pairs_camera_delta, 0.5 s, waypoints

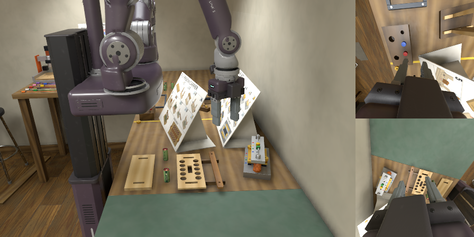R 143 0 834, 4 92 39, -89 21 -41, 55. L -130 -136 1613, 5 93 37, 97 5 -25, 36. Base. Camera 1488, -3 -92 -39

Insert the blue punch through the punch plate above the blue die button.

R: position x=+0 y=+0 z=+0 | L: position x=-29 y=+33 z=+57 rotation rx=+0.8 ry=-0.1 rz=+0.4 | base forward=+0 left=+0 turn_left=+0.0
